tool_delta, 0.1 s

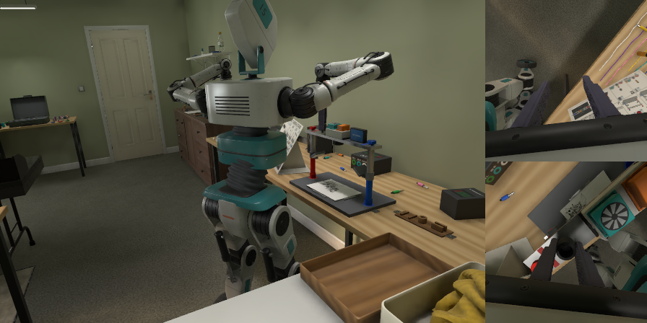R 358 296 1441, -1 100 0, -45 0 -89, 33. L -96 240 1759, 0 100 1, 37 0 93, 63. Base. Camera 576, -2 29 96, 100 7 0

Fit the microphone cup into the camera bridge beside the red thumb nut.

R500500505500500500468 L500500500 B500500500
